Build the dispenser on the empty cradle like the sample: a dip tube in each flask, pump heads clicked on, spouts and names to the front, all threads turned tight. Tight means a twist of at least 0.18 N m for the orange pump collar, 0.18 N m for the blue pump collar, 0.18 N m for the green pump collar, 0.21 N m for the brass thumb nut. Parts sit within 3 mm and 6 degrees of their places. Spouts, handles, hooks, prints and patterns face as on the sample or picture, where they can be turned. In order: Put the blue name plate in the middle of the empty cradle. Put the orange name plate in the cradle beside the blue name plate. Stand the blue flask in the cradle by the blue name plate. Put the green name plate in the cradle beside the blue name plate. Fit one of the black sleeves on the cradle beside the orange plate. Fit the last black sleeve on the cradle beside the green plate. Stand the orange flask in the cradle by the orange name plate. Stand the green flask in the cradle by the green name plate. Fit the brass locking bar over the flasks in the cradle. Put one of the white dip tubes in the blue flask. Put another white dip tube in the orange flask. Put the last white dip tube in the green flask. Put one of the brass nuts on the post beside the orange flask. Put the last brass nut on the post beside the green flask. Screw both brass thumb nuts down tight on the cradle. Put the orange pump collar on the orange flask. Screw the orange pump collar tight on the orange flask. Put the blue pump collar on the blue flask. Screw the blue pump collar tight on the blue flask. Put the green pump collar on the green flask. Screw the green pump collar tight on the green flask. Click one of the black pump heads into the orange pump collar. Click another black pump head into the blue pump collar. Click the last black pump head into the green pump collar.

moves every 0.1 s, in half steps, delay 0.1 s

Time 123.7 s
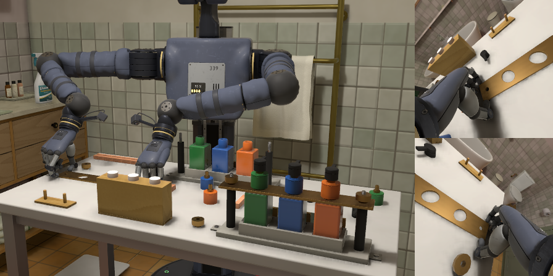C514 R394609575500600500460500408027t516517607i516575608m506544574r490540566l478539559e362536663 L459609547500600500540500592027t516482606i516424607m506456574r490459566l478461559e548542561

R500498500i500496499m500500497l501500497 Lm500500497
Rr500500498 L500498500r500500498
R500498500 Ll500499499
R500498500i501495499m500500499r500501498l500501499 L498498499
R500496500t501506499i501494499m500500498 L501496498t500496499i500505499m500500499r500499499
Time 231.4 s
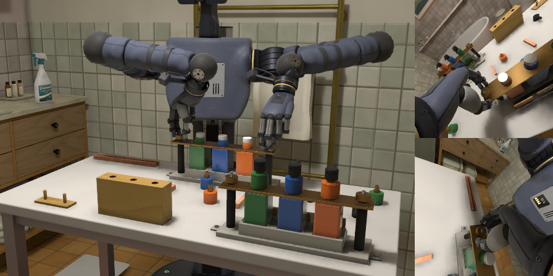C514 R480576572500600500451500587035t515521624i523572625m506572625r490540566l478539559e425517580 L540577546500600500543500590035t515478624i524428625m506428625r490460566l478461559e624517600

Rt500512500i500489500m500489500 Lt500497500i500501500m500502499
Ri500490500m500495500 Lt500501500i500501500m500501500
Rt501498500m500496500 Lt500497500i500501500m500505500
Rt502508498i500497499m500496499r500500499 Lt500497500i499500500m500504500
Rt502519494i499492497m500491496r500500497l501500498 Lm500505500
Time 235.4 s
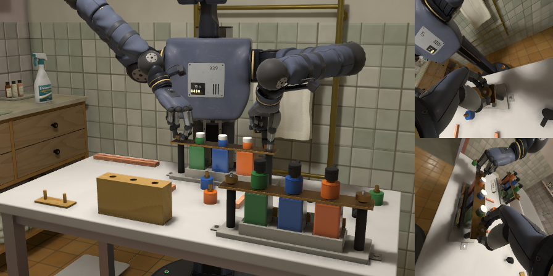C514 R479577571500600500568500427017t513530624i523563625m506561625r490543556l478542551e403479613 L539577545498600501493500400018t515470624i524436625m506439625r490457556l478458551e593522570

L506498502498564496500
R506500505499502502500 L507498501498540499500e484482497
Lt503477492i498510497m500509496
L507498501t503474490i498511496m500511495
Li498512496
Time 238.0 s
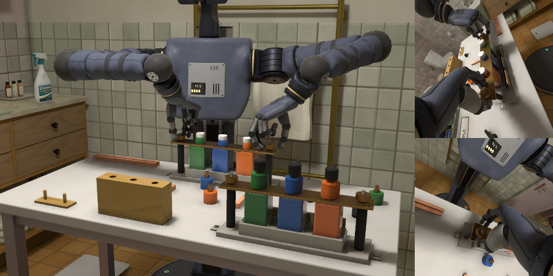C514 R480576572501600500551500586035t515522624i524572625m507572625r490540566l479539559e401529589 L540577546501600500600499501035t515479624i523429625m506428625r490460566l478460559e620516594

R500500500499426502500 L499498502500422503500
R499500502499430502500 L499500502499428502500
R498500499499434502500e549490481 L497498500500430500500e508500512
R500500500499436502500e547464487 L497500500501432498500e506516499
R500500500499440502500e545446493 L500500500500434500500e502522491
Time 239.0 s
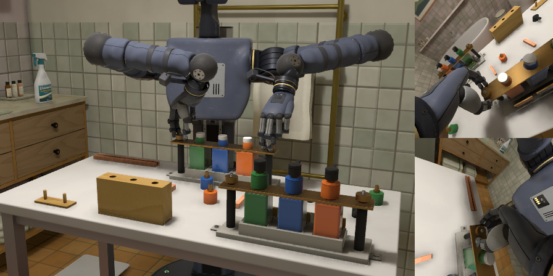C514 R480576572500600500451500587035t515522624i524572625m507572625r490540566l479539559e424518580 L539577546500600499544501590035t515479624i523429625m506428625r490460566l478460559e624515600

hold
Rt500507500i500492500m500492500 Lt500492500i500507500m500508500
Rt500511500i500489500m500489500 Lt500488500i500510500m500511500
Rt500508500i500492500m500492500 Lt500492500i500508500m500507500
Rt501505499i499499499m499499499l500501499 Lt501494499i500501500m500502499r500500499
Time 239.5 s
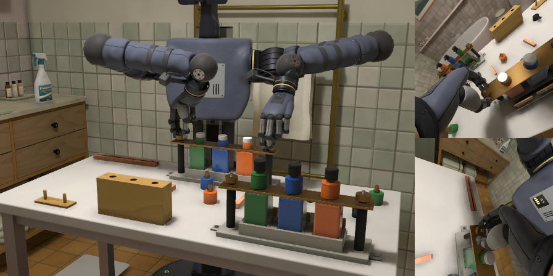C514 R480576572500600500452500588022t514527624i524564626m507564625r490540566l479539559e424518580 L540577546500600499544500590022t515472625i524435625m506436626r490460566l478460559e624516600

Rt502515495i498496497m499497497r500500497l500501498 Lt502485495i499505498m500505497r500500497l501500498
Rt502518494i498494497m499495497l501500497 Lt503475490i498511496m500510495
R499500502500512500500t502514496i499495499m500497499r500500497l501500497 L500500500500512500500t503475490i498512496m500511495r500500497l501499497
R497500503500534500500t502515495i499493498m500496498r500500497 L500498500500532500500t503474490i498514496m499513495r500500497
R497500503500556500500t503518495i499491498m500495498r500500497l500500498e470498509 L499498502500552500500t503475491l501500498
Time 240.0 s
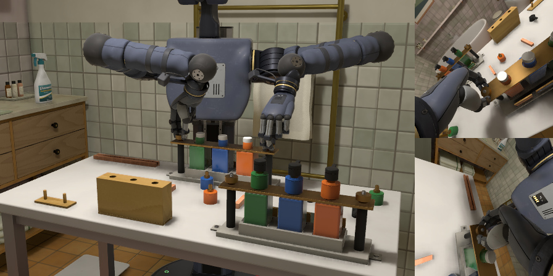C514 R480577572500600500458500591020t514529624i523565625m506563624r491540563l479539556e424518580 L540577546500600500550500587018t516469623i523435625m507437624r490460563l479460557e624516600

R497500503500570500500t503521493i499490497m500494497r500500497l500500498 L497498500500566500500m499512496r500500497l500500498
R497500503500578500500t504524491i499489496m500493497r500500497l500501498e445498520 L499500502500574500500t501475490l500500498
R497500503501584498500l500501498 L499500502500576500500e499530489
R497500503501586498500t504526491i498487496m500490497r500501498l500501498 L499500502500578500500m500511495r500499497l500499498e495542478
R499500504500590500500l500501498 L500500503500584500500
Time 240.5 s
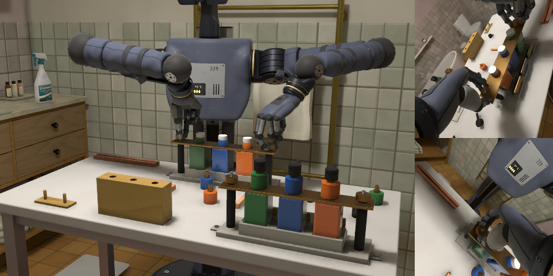C514 R480577571500600500525500597018t513530623i524563624m506563623r491540559l479540553e413518584 L540577545500600500592500540018t516469624i523435625m505438625r490460560l478460554e626521601

R499500504500596500500t505526491r499501498e425488545 L499500504500590500500
R498500506500600497500 L499500504500594500500t501476491i498515495r500499498l500499498
R499500504500600497500e429476558 L501500506498596499500
R499500504501602498500t506526490r500502499l500501499 L501498506498596499500
R501500506500602500500e459444560 L502498504501596498500r500498499
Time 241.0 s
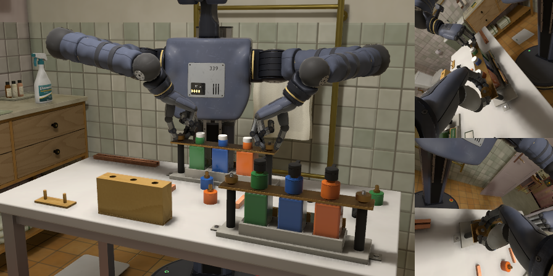C514 R480577571500600500591500541018t513530624i524563625m506562624r490541557l478541551e394514596 L539577545500600499590500457018t515469624i523435625m506437625r490458556l478458551e618525588

R501500506498594499500 L502498504501588498500
R502500507500584497500e507408545 L503498505498578499500
R503500505501576498500 L503498505498570499500e451486465
R503500505500554500500 L506498505500552497500
R504500508500530500500 L506498505500530497500t499474490m500508496
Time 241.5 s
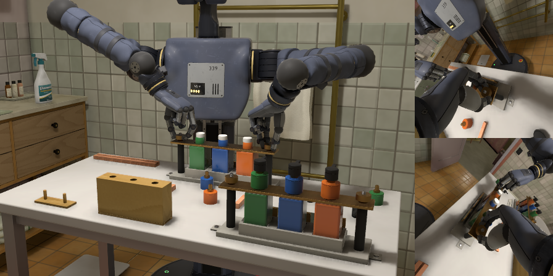C514 R479577571500600500593500464018t513530624i524563625m506562624r490543556l478542551e393493609 L539577545499600500538500408018t517470624i523435625m505439624r490457555l478458551e603525575

R505500507500520500500 L506498505500518497500
R503500505500518500500t507526490 L506498505498516499500
R505500507500516500500 L506498505498516499500t497474490
R505500507500516500500 L507498504498516499500
R502500507502516501500e554456513 L507498504498516499500
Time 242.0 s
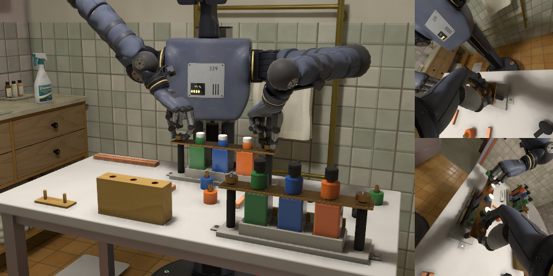C514 R479577571500600500585500448018t513530624i523563625m506562624r490543556l478542551e405478613 L539577545499600501522501402018t518470624i522435625m505439624r490457555l478458551e598525572

R503500505502516501500e525480505 L507498504498516499500
R505500507500516500500 L507498504498516496500t496474490
R505500507500516500500 L507498504498516496500
R505500507500518500500t507526491m499489495 L507498504498516499500
R505500507500518500500 L507498504498518499500t495474490i500514495m501507497
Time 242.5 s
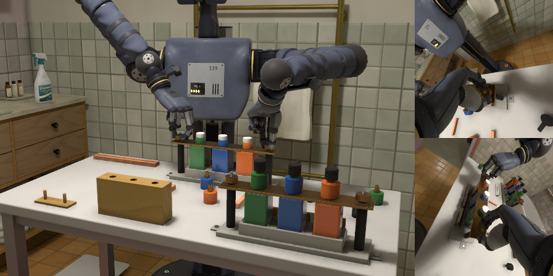C514 R479577571500600500576500436018t514530623i524564625m506562624r490543556l478542551e408475614 L539577545500600500508500400018t517470624i522435625m505439624r490457555l478458551e596524571

R505500507500526500500 L507498504498538499500e476476491
R505500507501542498500e472540480 L507498504498568499500e460448488
R503500505500538497500e481534479 L507498504497578497500e458446492
L507498504497568497500t494474490e471466494
R506500505500504500500 L509498502498544499500e484484497
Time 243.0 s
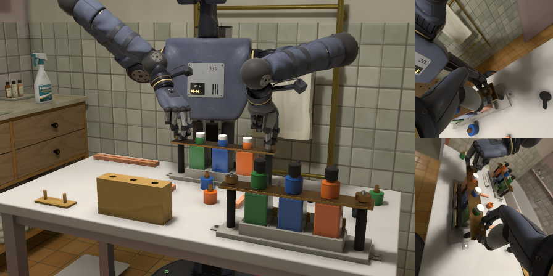C514 R479577572501600500556499417018t516530624i523564625m506562624r490543556l478542551e401483611 L538577546500600500461500408017t519470624i525435625m505440624r490457555l478458551e588517569

L512498502498520499500t490474490m501505498
hold
hold
Rt503518494i499490497m500493497e497508495 Lt488474489m501504498
Rt501505498i500497499m500498499e489514494
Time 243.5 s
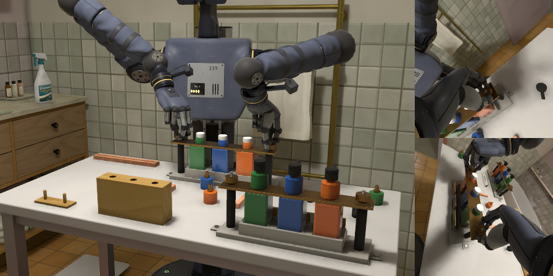C514 R479577572501600500556499417018t516530624i523564625m506562624r490543556l478542551e401483611 L538577546499600500449500414017t520470624i525435625m505441624r490457555l478458551e586515568

R506500505500496500500t500499500i500501500m500501500e487518494
R506500505500490500500t500498500i500502500m500502500e484518497
R506500505502472501500t500497500i500503500m500503500e474524500
R505500504502454501500t500495500i500504500m500504500e466532503
R503500503500446500500t500494500i500506500m500507500r500498503l500499501e468532505
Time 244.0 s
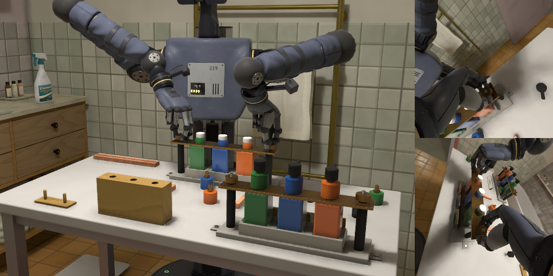C514 R479577572500600500567500426024t515527624i524567625m506566624r490543556l478542551e397488610 L538577546499600500449500414017t520470624i525435625m505441624r490457555l478458551e586515568

R502498501498446499500i500503500m501508501r500498506l501498505e467542499 L510498500
R504498501498446499500i500502500m501507501r500499505l500498504e459568490
R503500500499444502500m501501501r500500503l501498506e457596480
R502500501499436502500r500500502e463616475
R502500501500428500500m500498500r500500502l501499504e481618469
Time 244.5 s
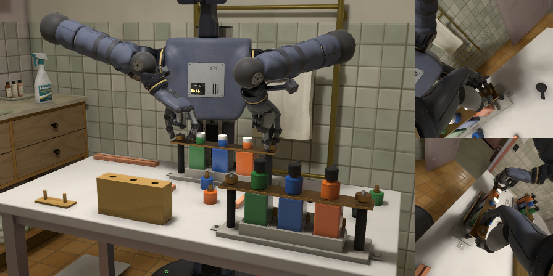C514 R480577572500600500595500469035t515522624i524572625m506573625r490541561l478539556e387504608 L538577546499600500449500414017t520470624i525435625m505441624r490457555l478458551e586515568

R502500501500418500500r500500502l500500502e509596461
R503500500499408502500r500500502
R504500501499402502500r500500502l500500501
R506500502500400500500
R503500503500400500500r500500502e571514444
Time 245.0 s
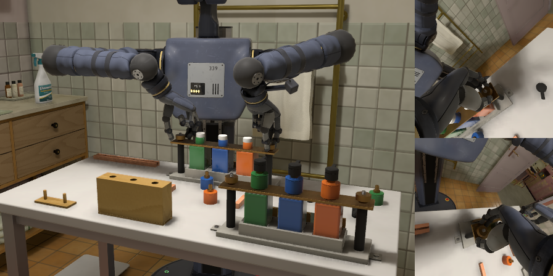C514 R479577572500600500587500549035t515522624i524572625m506572625r490541565l479539559e390526597 L538577546499600500449500414017t520470624i525435625m505441624r490457555l478458551e586515568

R502500501499400502500
R504498501499400502500e579492454
R504500501499402502500e578482461
R502500501497402503500
R502500501497400503500e573476474
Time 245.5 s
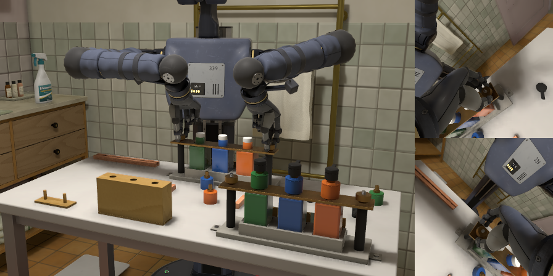C514 R480577572501600500513500599035t515522624i524572625m506572625r490541566l479539560e410527584 L538577546499600500449500414017t520470624i525435625m505441624r490457555l478458551e586515568

R503498500499412502500e561452485
R503498500499432502500e549444494
R502500501500458503500e528460500
R503500503499482502500
hold
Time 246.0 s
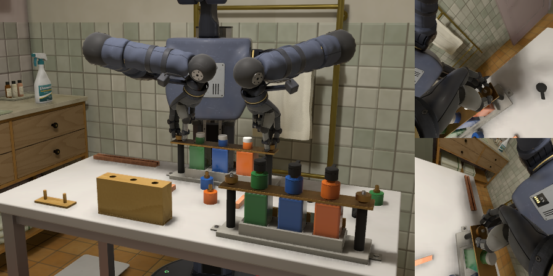C514 R480577572500600500452500588035t515522624i524572625m506572625r490541566l479539560e424518580 L538577546499600500449500414017t519470624i525435625m505441624r490457555l478458551e586515568

R502498501500500500500
hold
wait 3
R506500502
hold
hold
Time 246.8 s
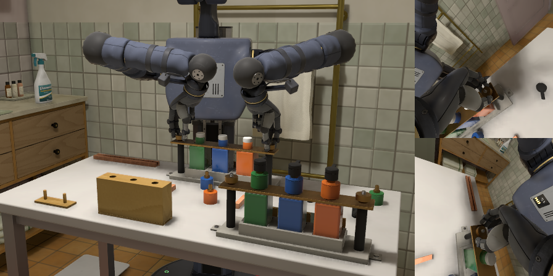C514 R480577572500600500452500587035t515522624i524572625m506572625r490541566l479539560e425517580 L538577546499600500449500414017t519470624i525435625m505441624r490457555l478458551e586515568

hold
Rt500504500i500496500m500495500
Rt500511500i500489500m500489500
Ri500489500m500489500
Rt500502500i500499500m500499500
Rt501510497i499499498m500499498r500500498l500501498
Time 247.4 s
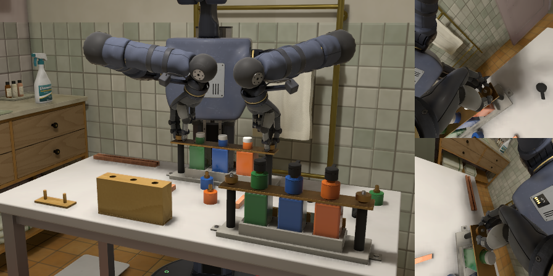C514 R480577572500600500452500588022t515527625i524564626m507563626r490541566l479539560e425517580 L538577546499600500449500414017t519470624i525435625m505441624r490457555l478458551e586515568

Rt502520493i498494497m499494496r500500497l501500497
R502498501500506500500t503525491i498490496m499490495
R500498503500526500500m499491496r500500497l501501497
R502498504500548500500t503525491i499487496m500489496r500500497l501500497e474500507
R501498506500574500500
R499498504500592500500r500500497l500500498e440500520
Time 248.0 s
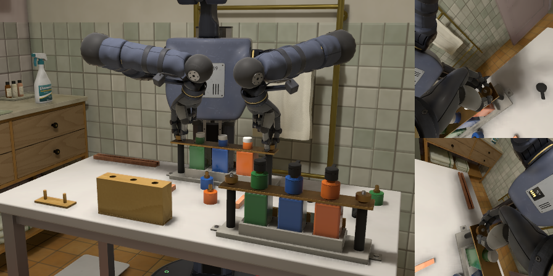C514 R480577572501600500469501595018t515530623i523564624m506562624r490541562l479540556e422518581 L538577546499600501449500414017t519470624i525435625m505441624r490457555l478458551e586515568

R500498503500600500500i498489497l500500498
R502498504500602500500e424492536
R501498506501602498500t505526491r499501497l500501498
R501498506501602498500e423484551
R502498504501602498500
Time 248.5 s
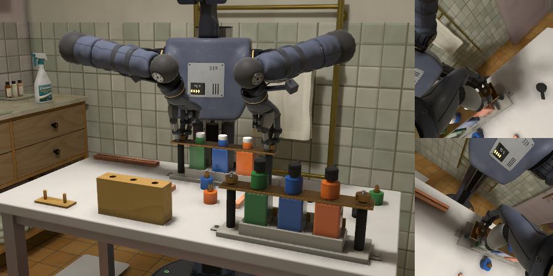C514 R480577572500600499555501583018t513529624i523563624m506562624r490541559l479540553e404517589 L538577546499600501449500414017t519470624i525435625m505440624r490457555l478458551e586515568

R502498504500602500500e436468559
R501498506500602500500r500501499l500501499
R502498507500600497500e469434560
R503498505500592497500
R505498507500582500500t508526490r500501499e534386543
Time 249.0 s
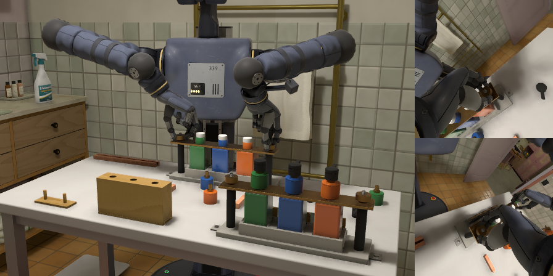C514 R480577572500600500600500504018t512529624i523563625m506563624r490542556l478541551e390506604 L538577546499600501449500414017t519470624i525435625m505440624r490457555l478458551e586515568

R506498505500564500500e559382535
R505498504498540499500
R505498504500524500500
R505498504500518500500t511526491m499488495
R505498504500518500500
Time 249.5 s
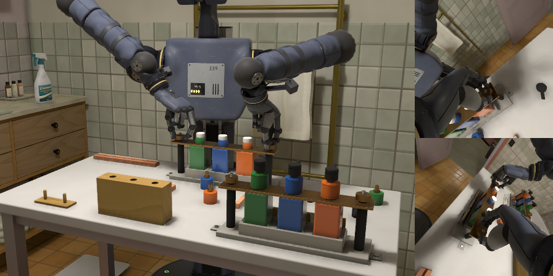C514 R480577572500600500590500456019t510529623i524562625m507564625r490543556l478542551e400483612 L538577546499600500449500414017t519470624i525435625m505440624r490457555l478458551e586515568

R506498502500518500500t512526490e555452514
R503498503500516500500e550460512
R500498503502516501500e529476508
R503498503502518501500e507494504
R503498503500518500500t508525491m499486494
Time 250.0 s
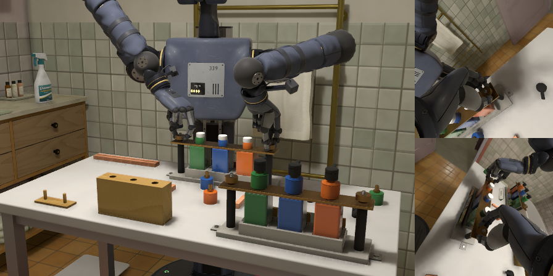C514 R480577572500600500582500443018t515530623i524562624m506565625r490543556l478542551e412472615 L538577546499600500449500414017t519470624i525435625m505440624r490457555l478458551e586515568

R502498501498518499500
R502498501500518500500
R503498500500520500500
R503498500499532502500
R502498501500544500500
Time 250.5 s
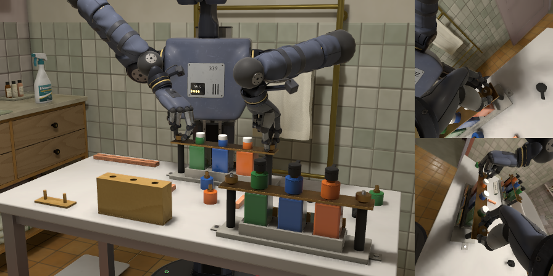C514 R480577572501600500572500431018t514530624i524561624m506565625r490543556l478542551e404479613 L538577546499600500449500414017t519470624i525435625m505441624r490457555l478458551e586515568

R503498500500534500500
hold
hold
R500498500500502500500t508520493i498493498m500488495e493510496
Rt503508498i499497499m500495498e487516494
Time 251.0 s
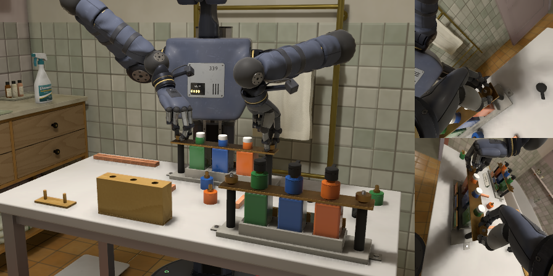C514 R480577572500600500556499417018t513530623i524561624m506565625r490543556l478542551e402483610 L538577546499600500449500414017t519470624i525435625m505440624r490457555l478458551e586515568

Rt500499500i500501500m500501500e488516496
R503498500500498500500t500498500i500502500m500502500e487516497
R503498500500482500500t501497500i500503500m500503500e474526500
R502498501500464500500t501496500i500504500m500504500e465538502
R500500503500454503500t501494500i500507500m500504500r500498503l500499501e468530505
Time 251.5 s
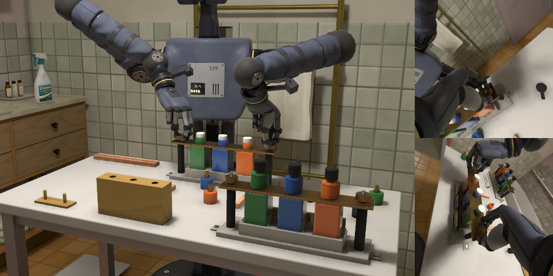C514 R480577572501600500561499420023t513527624i525564625m506567625r490543556l478542551e397488609 L538577546499600500449500414017t519470624i525435625m505440624r490457555l478458551e586515568

R500500503500448503500t501495500m500503500r500498506l500498505
R504498501500446500500i499504501r500499505l500499504e477530499
R506498499498450499500t501499501r500499503l500500505e466558491
R502500501498458499500r500500502l501499504
R500500503500476500500r500500502l501499504
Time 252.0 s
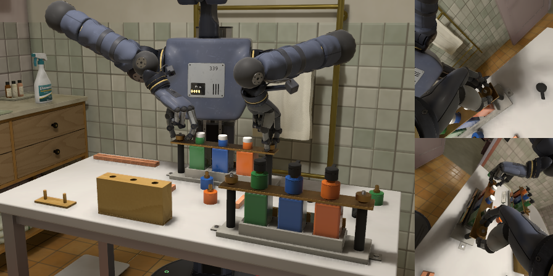C514 R480577572500600500590500456035t514521624i524571625m506572625r490541561l478540555e390497609 L538577546499600500449500414017t519470624i525435625m505440624r490457555l478458551e586516568

Rr500500502
Rr500500502
Rr500500502l500500501
Rt501506500i500494500m500495500r500500502
Rt501512500m500489500
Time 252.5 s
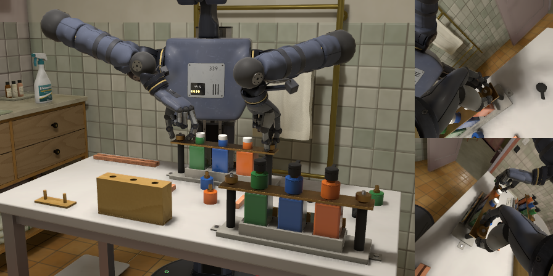C514 R480577572500600500594500465035t514522625i524571626m506572625r490541565l479539559e388502608 L538577546499600500449500414017t519470624i525435625m505440624r490457555l478458551e586516568

Rt500508500i500494500
Rt500502500i500494500m500495500r500500501
Rt500507498i500496499m500498499
Rt502519494i499492497m500493496r500500498l501500498
Rt503529489i498489495m499488494r500500497
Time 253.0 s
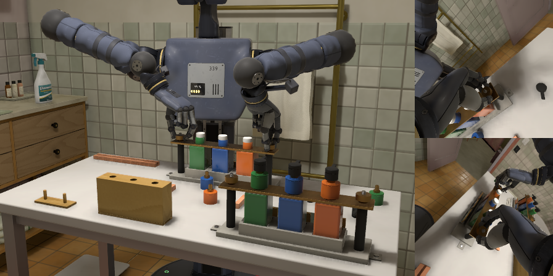C514 R480577572500600500594500465021t515527625i524563626m506565626r490540566l478539560e388502608 L538577546499600500449500414017t519470624i525435625m505440624r490457555l478458551e586516568

Rt503529489i498488496m499487494l501500497
Rt501520493i499492497m500491496r500500497l501500497
Rt501520493i499491497m500490496r500500497
Rt501523492i498490497m500489495l501500498
Rt500519494i498492498m500491496r500500497l500500498
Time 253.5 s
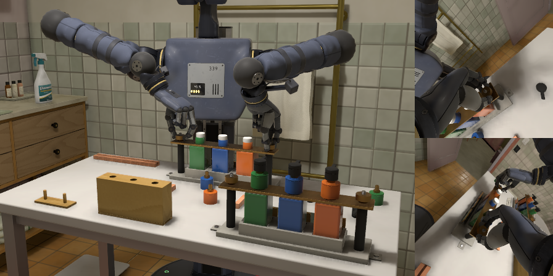C514 R480577572500600500594500465019t516530624i524563625m506564625r490540561l479539555e388502609 L538577546499600500449500414017t519470624i525435625m505440624r490457555l478458551e586516568

R504498501500502500500l500500498
R504498501500508500500r500501497l500500498
R503498500500516500500t500521493i499491497m500490496l500501498
R503498500500526500500t501524492i499490497m499489496r500501498e509476505
R503498500499534502500t501519494i499493498m499491497e509482502
R503498500499536502500t502522492i499492497m499489495r499501499l500501499
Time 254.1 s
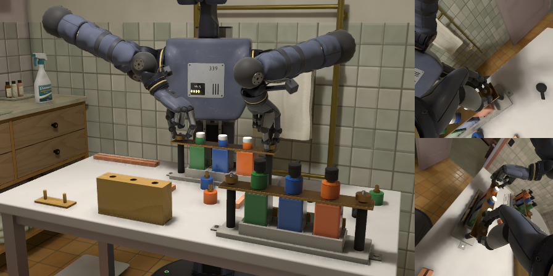C514 R480577572501600500589500454019t514530624i524562625m507565625r490541558l479540552e389498609 L538577546499600500449500414017t519470624i525435625m505440624r490457555l478458551e586515568

R503498500500534500500t504524491i498491497m500487494r499501499
R501498498500534500500t506527490i498490497m500485494l500501499
R501498498499534502500t508527490m499485494r500501499l500501499
R501498496499532502500t509526490m498484493
R501498496500528500500r500501499
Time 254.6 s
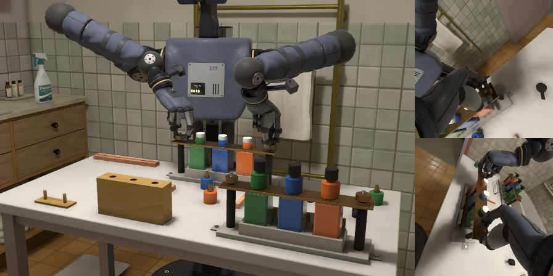C514 R480577573500600500570500429017t510531624i524561625m507566625r490542556l478541551e391496608 L538577546499600500449500414017t519470624i525435625m505440624r490457555l478458551e586515568

R498498496500524500500e509496495
R498498496499520502500t511527490i499493497
R498498496499514502500
hold
hold
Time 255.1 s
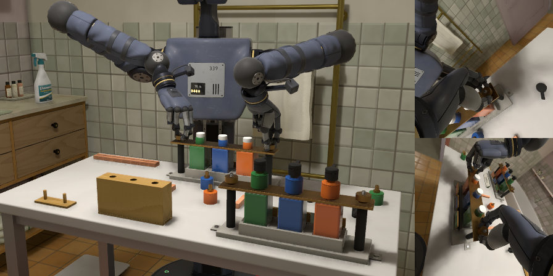C514 R480577573501600500556499417017t511531624i524559624m506566625r490543556l478542551e393496607 L538577546499600500449500414017t519470624i525435625m505440624r490457555l478458551e586515568

Rt509519494i498496498m500488495 Lt491481493i499509497m501503499
Rt502506499i499499500m500496499 Lt497494499i500503500m500501500
Rt500499500i500501500m500501500 Lt500501500i500499500m500499500
Rt500498500i500502500m499502500 Lt500502500i500497500m500497500
Rt500497500i500503500m499503500 Lt499502500i500496500m500495500
Rt501496500i500504500m500504500 Lt499503499i500495500m500495500
Rt503491500i500511501m500506500r500499502l500499501 Lt497512499i499488500m501484500r500501502l500501501
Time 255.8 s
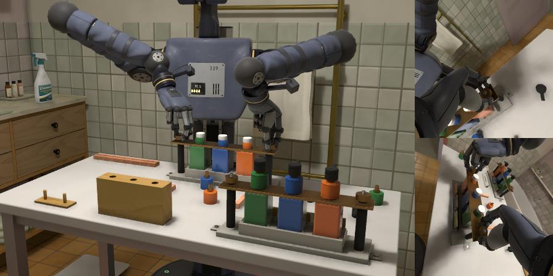C514 R480577572501600500556499417023t510527624i524562624m506568626r490543556l478542551e393496607 L539577546500600500449500414024t520474625i525433625m505437624r490457555l478458551e586515568

Rt504493500m500504500r500498506l501498505 Lt496512500i499491501m501486501r500502506l500502503
Rr500499505l500498504 Lt496508500i499494500r500502505l501502506
Rt502499500r500499507l501499506 Lt498502500r500502507l501501504
Lt499499500l501502503
Rr500499505l501499504 Li500499500r500501504l501501503
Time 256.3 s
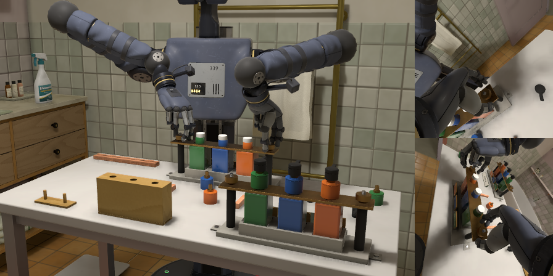C514 R480577572501600500555499417038t514520624i524573625m506574626r490541561l478540555e393496607 L540577546500600500449500414047t516485624i524423625m506422625r490459561l478460556e587515568

Rr500500502l500500502
Lr500500502l500500502
R500496500l500500501 L500496500
R500486500 L500480500l500500501e495478503
R497474500 L498464499500498500500e491460508
